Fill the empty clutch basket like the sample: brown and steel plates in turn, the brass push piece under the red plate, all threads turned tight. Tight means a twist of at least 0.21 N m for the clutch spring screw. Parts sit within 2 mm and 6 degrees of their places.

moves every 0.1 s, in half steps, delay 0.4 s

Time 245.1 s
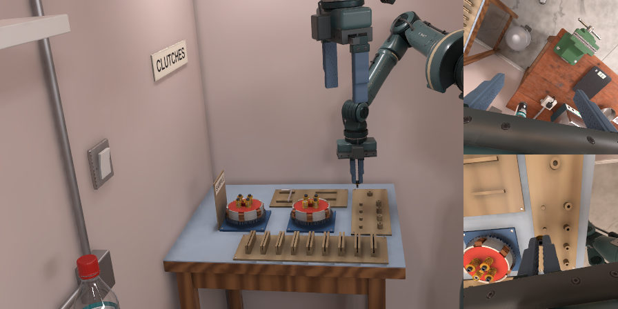C518 R574657638499600500599501512008e624557670 L541551465500600500519500402110e612516449

R419500473500398500500
R421508475501400501500e447574478
R428514477500408503500
R437516479500422503500
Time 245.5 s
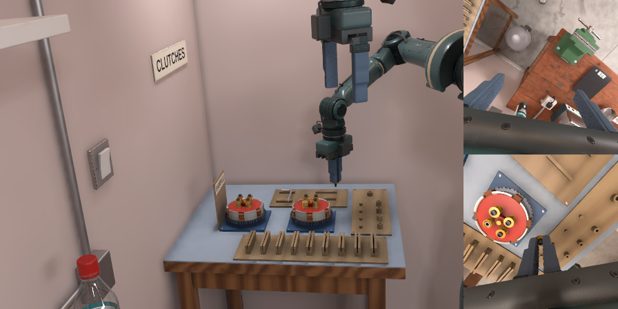C518 R554653632499600499555501583008e616572670 L541551465500600500519500402110e612516449

R455516484501444501500
R472510490501464501500
R487506495500480500500
hold
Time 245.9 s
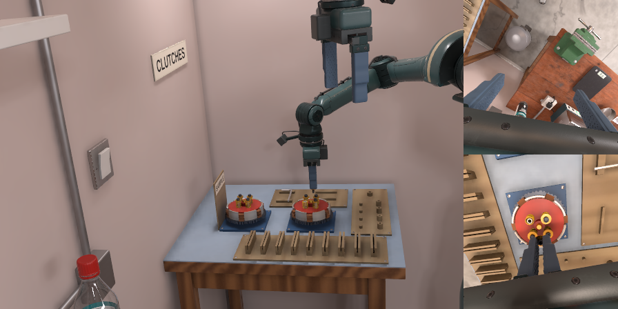C518 R541656627499600499500501600008e605586664 L541551465500600500519500402110e612516448

hold
hold
R501504499
R501510499
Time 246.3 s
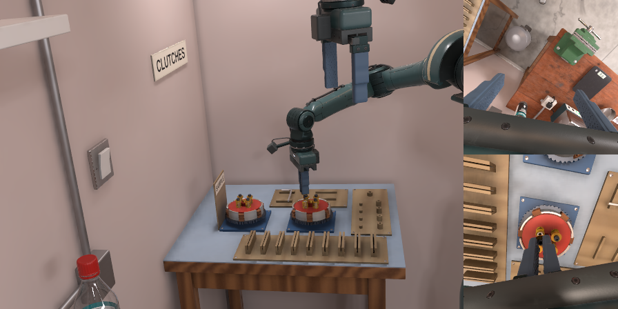C518 R537657626499600500482500598008e602590662 L541551465500600500519500402110e612516448

R501512499
R500512500
R499512499
R500512500
R500510500
